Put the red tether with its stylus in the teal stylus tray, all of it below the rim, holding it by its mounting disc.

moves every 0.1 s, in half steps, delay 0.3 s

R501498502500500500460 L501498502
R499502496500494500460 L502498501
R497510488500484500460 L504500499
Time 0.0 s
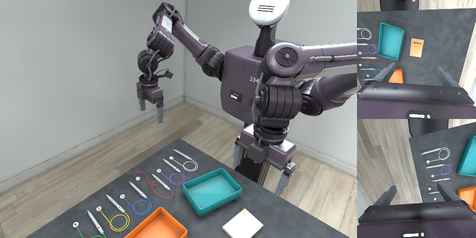C533 R477614432500600500564500423110e490533506 L552605345500600500564500423110e626529362

R494516479498476501500 L503500497
R490522470498470501460 L503498495
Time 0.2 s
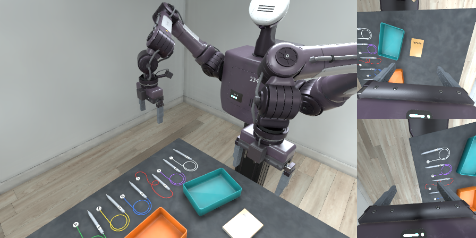C533 R476613432500600500565500424110e490533505 L552605345500600500564500423110e626529362

R488526466498466501460 L506498490
R488526466498466501460 L507500488
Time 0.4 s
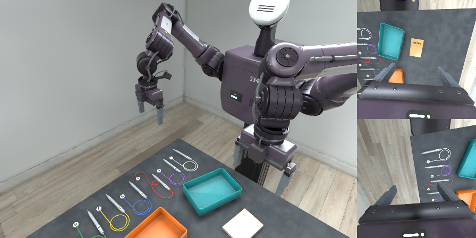C533 R476616429500600500572500431093e490533503 L552605344500600500564500423110e626529362

R488526466498466501466 L507500488
R489528468498466501500 L506498486
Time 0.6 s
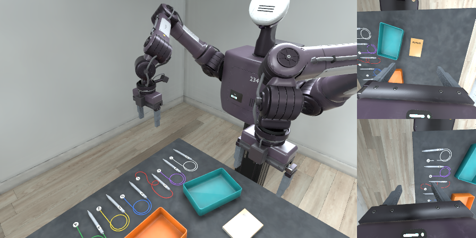C533 R474619425500600499581500441064e489534499 L553605343500600500564500423110e626529362

R489528468498466501500 L508498483
R489528468498466501500e491520459 L508498483
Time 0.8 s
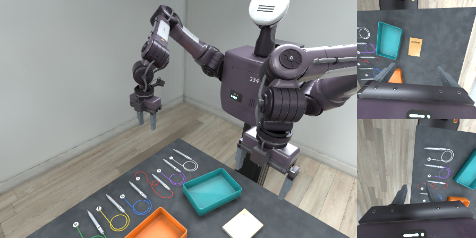C533 R473621422500600499586499449043e489535497 L553605342500600500564500423110e626530362

R489528468498466501500e489526460 L508498483
R490530470498466501500e489530460 L507500481
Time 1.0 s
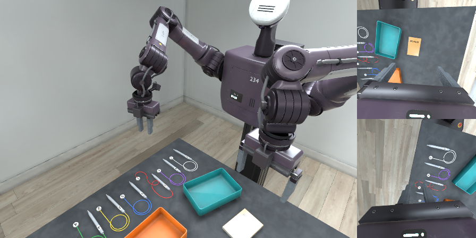C533 R472624418500600499592499461030e489536492 L554605340500600500564500424110e626530362

R490530470498466501500e491528461 L507498481
R490530472498466501500e493526460 L508498483
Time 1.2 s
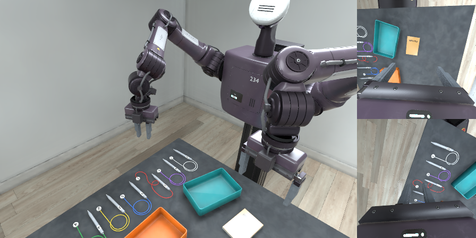C533 R470628413501600498597499477030e487539486 L555605337500600500564500423110e626530362

R490532472499466502500e494530462 L510498483
R491534474499466502500e496530462 L509498481
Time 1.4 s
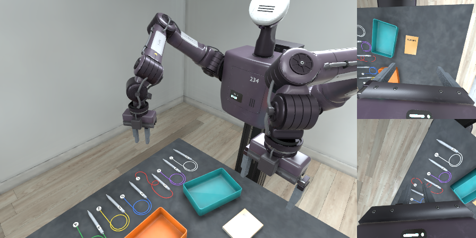C533 R469632409501600498599499490030e486542482 L555605335500600500564500423110e626530361

R491534475498466501500e498530463 L508498483e491510490
R491534475498466501500e497534466 L506500486e490512488
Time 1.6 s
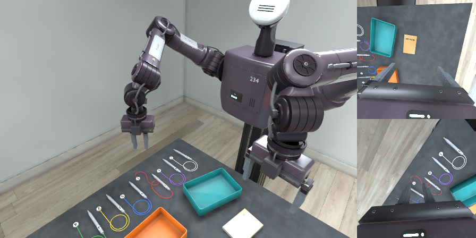C533 R467636406501600498600499503030e486545479 L556605332500600500564500423110e626530361

R492538477498466501500e495538466 L506500486e492508492
R495540481498466501500e495540468 L507498488e490504494
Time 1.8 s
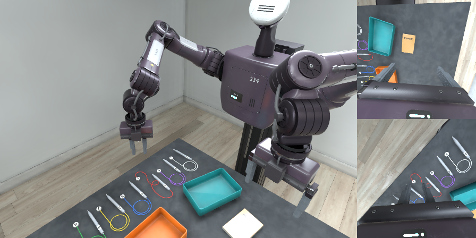C533 R466639403501600498599499516030e485548475 L557605330500600500564500423110e626531361

R496540485498468501500e496536472 L506498490e490504494
R497542488498468501500e499532473 L504498493
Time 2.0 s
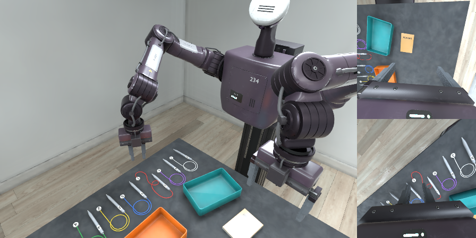C533 R465644400501600498596499529030e485551472 L558605328500600500564500423110e626532360

R496536493498472501500e499530480 L503498495
R499528498498478501500e496526487
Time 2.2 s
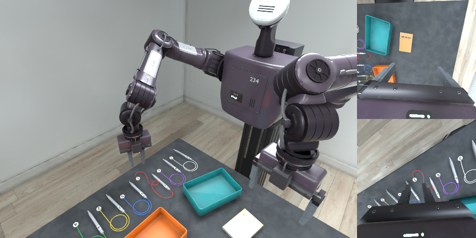C533 R465649398502600498591499541030e484555469 L558605327500600500564500423110e626532359

R502514501498488501500e496518493 L501498502
R501504504500496500500
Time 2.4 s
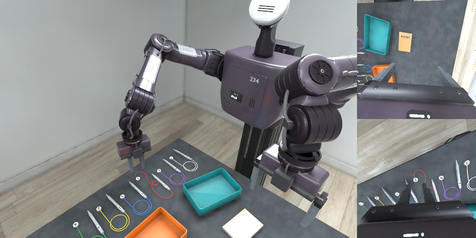C533 R464653396502600497586500551030e484558468 L559605326500600500564500423110e626533359

hold
hold
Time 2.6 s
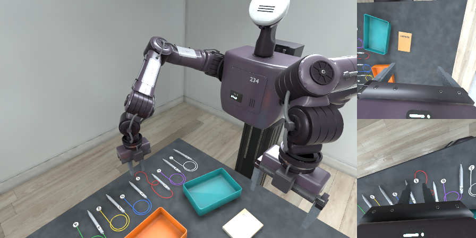C533 R464655396502600497583500556030e483560468 L558605325500600500564500423110e626532359

hold
hold
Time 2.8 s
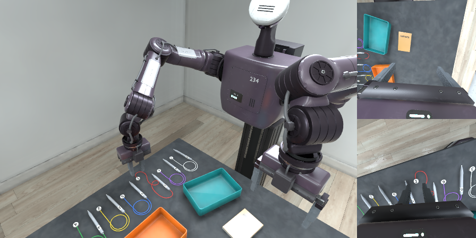C533 R464655396502600497583500556030e483560467 L559605325500600500564500423110e626533359

R501498504 L502496506
R502498506
L502496506
hold
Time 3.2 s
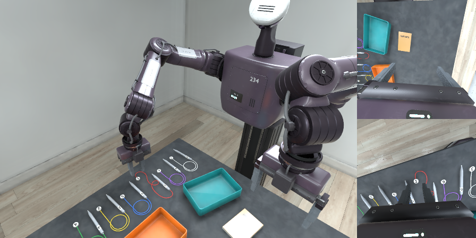C533 R464655396502600497583500556030e483560467 L559605325500600500564500423110e626532359

hold
R501502502
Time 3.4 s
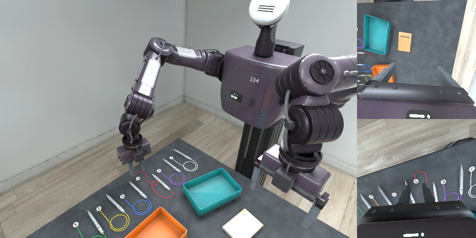C533 R465655397502600497583500556030e483560468 L559605326500600500564500423110e626532359

R499520502
R499538502
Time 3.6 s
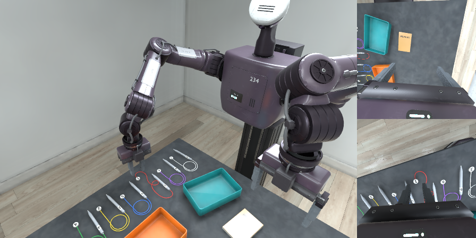C533 R465655397502600497583500556030e483560468 L559605326500600500564500423110e626532359

R501538502
R501528502498498501500
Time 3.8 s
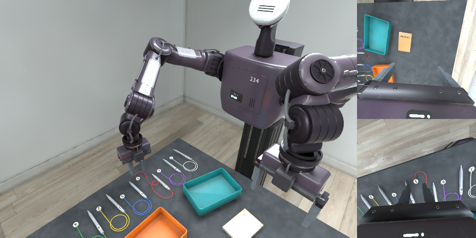C533 R464655396502600497583500556030e483560467 L559605326500600500564500423110e626532359

R501518502
R501510504
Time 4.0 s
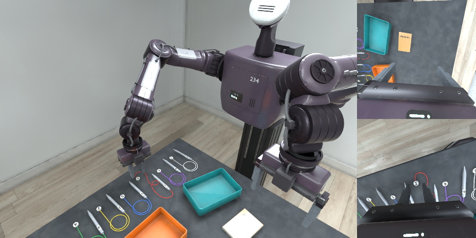C533 R464660396502600498583499556030e483564466 L559605326500600500564500423110e626532359

hold
hold
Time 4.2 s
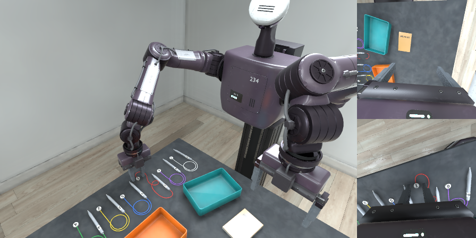C533 R464663396502600497582500557030e482565466 L559605326500600500564500423110e626532359

hold
R501498502500500500470
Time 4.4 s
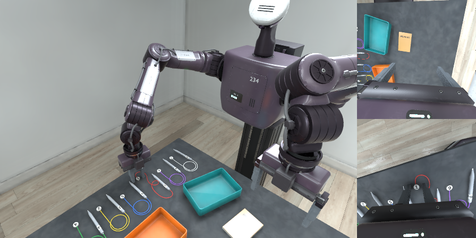C533 R464664396502600497582500557030e482565466 L559605326500600500564500423110e626532359

hold
hold
hold
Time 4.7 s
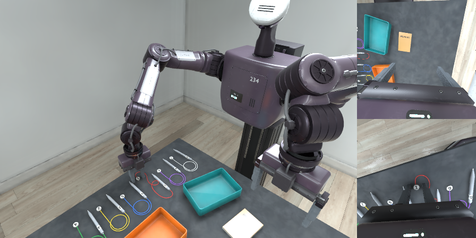C533 R464664396502600497582500557030e482565466 L559605326500600500564500423110e626532359

hold
hold
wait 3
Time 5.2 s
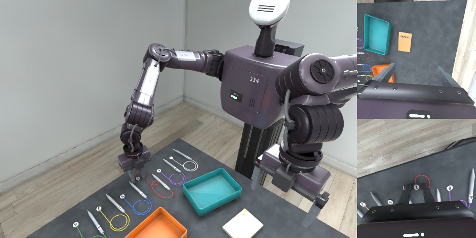C533 R464664396502600497582500557030e482565466 L559605326500600500564500423110e626532359

hold
R503494503
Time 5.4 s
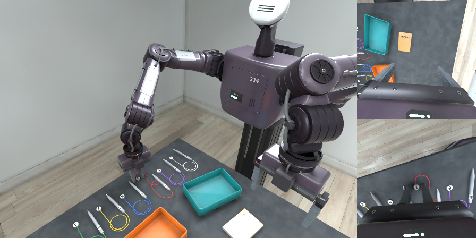C533 R464664396502600497582500557018e482565466 L559605326500600500564500423110e626532359

R505482503498498499500
R509464502496496499500
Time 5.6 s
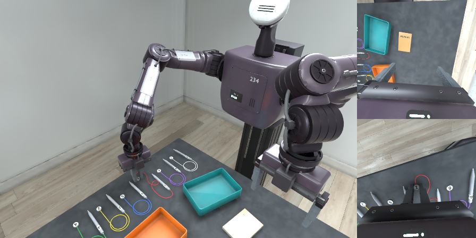C533 R464664396502600497582500557014e482565466 L559605326500600500564500423110e626532359

R515444502496496499500
R519422501498494499500
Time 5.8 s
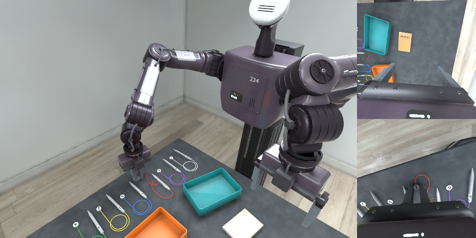C533 R465663396502600496582500557014e482564467 L559605326500600500564500423110e626532359

R524408497497494497500e515450510
R530400496495494497500
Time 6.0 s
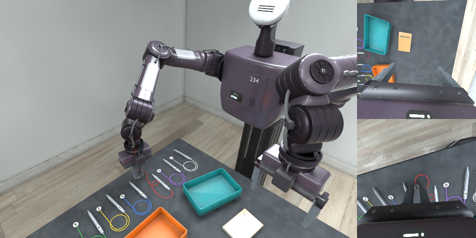C533 R466657396503600495581501559014e482561469 L559605326500600500564500423110e626532359

R534398497493492498500
R537398498493492498500
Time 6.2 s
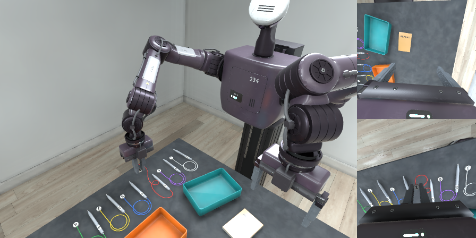C533 R468647395504600493580501561014e483555471 L559605326500600500564500423110e626532359

R538398496493492498500
R538398496493490498500
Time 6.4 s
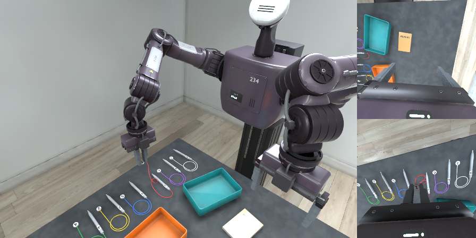C533 R472636395504599491578502563014e485550474 L559605326500600500564500423110e626533359

R539398498493490498500e528452513
R535398499491492498500e537444515
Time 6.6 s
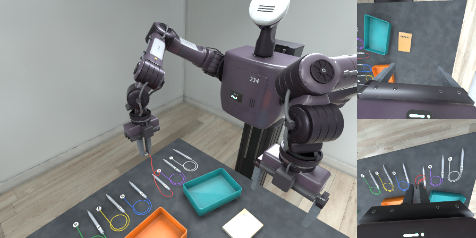C533 R476624394505599488576504565014e486545477 L559605326500600500564500423110e626532359

R533398499491492496500e536450517
R528398503491492496500e531460514
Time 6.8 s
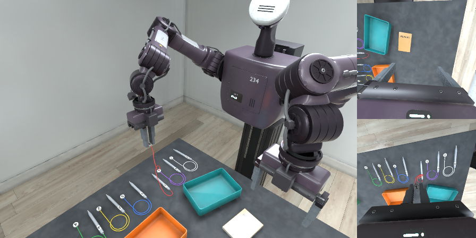C533 R481613393506599486573505568014e489540479 L559605326500600500564500423110e626532359

R521398502489492499500e535458515
R516400504487492499500e542458517
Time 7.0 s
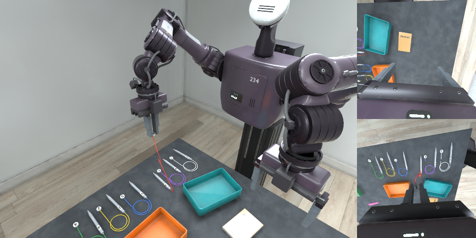C533 R484602393508598482571507570014e493534481 L559605326500600500564500423110e626532359

R510398508487492499500e540464516
R503400512487492499500
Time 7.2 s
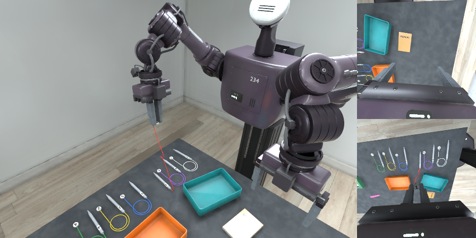C533 R486593393509597480570509571014e495531482 L559605326500600500564500423110e626532359

R495408514487492499500
R490422515487492499500
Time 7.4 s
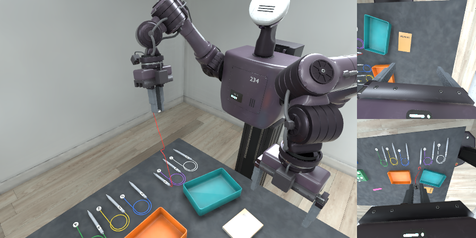C533 R488579393510596474567513573014e501525486 L559605326500600500564500423110e626533359

R488438516489490497500
R488452516489490497500
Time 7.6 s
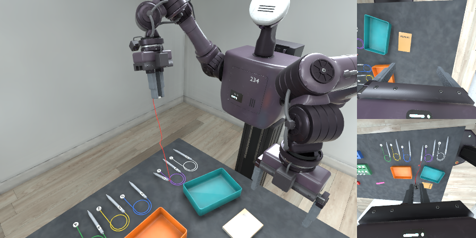C533 R488569394511595470565516575014e505522488 L559605326500600500564500423110e626532359

R489462513489492499500
R491468513491492498500
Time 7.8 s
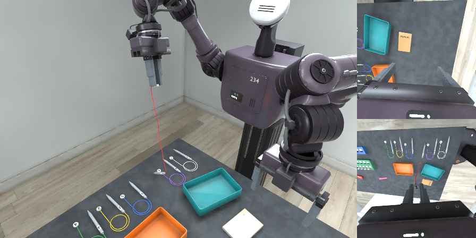C533 R486561396513593466562519576014e507520489 L559605326500600500564500423110e626532359

R497468511491490498500
R504468507491490498500
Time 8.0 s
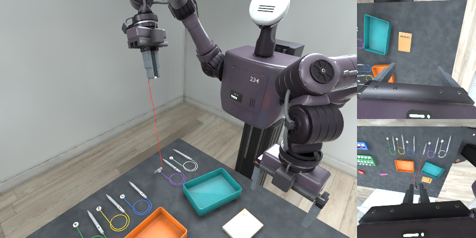C533 R485557397515592463560522577014e507520491 L559605326500600500564500423110e626532359

R513468503491490498500
R522462496493490498500
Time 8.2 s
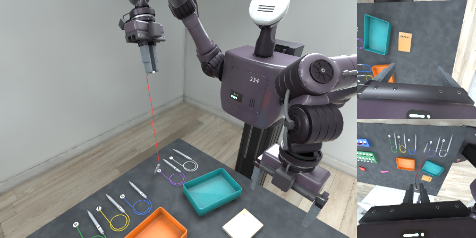C533 R484555398517591461558523578014e507519491 L559605326500600500564500423110e626532359

R528448490491490498500
R539432485489490499500
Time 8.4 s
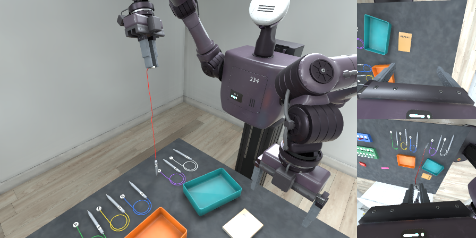C533 R485551398519589459555525580014e508519492 L559605326500600500564500423110e626532359

R547420481489490499500
R552418477490490501500
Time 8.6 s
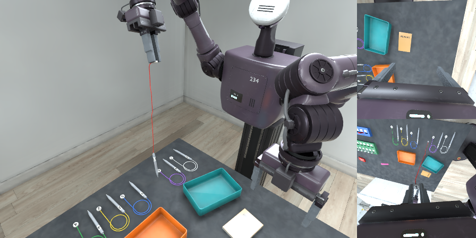C533 R488545397522587456551528581014e511517491 L559605326500600500564500423110e626532359

R557424474490490501500
R560432471492492500500
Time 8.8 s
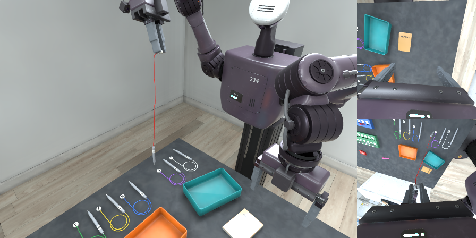C533 R493536394524586454548531582014e516515488 L559605326500600500564500423110e626532359

R560442471492492502500
R560468471495490504500
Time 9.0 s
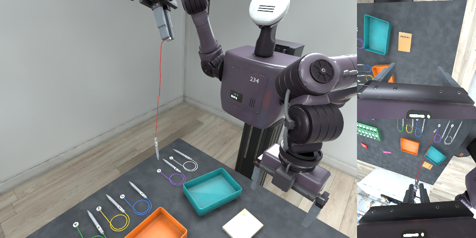C533 R500527391525584452544534583014e521514484 L559605326500600500564500423110e626532359

R559508473499490502500
R551538475503490503500
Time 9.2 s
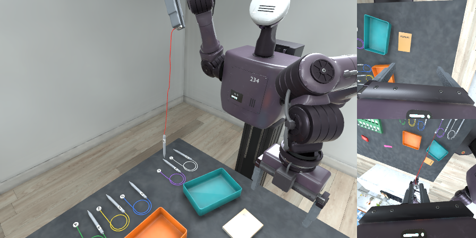C533 R505522388525583451543536583014e524514482 L559605326500600500564500423110e626532359

R545548481505490505500
R536550486505490505500
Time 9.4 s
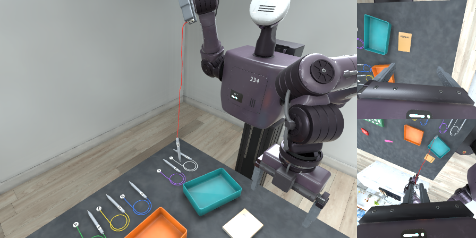C533 R513521384526583451538537585014e527514478 L559605326500600500564500423110e626532359

R526548491504490505500
R518534497503494503500
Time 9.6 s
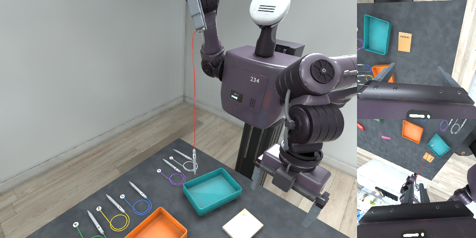C533 R518527381527585454534536587014e527514477 L559605326500600500564500423110e626532359

R509514502
hold
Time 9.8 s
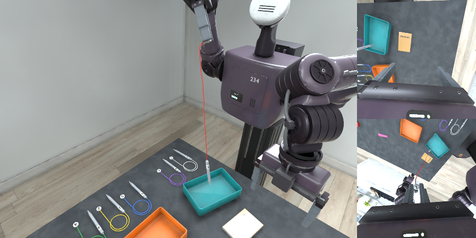C533 R521532379527586457530535589014e525515477 L559605326500600500564500423110e626532359

hold
R499500504
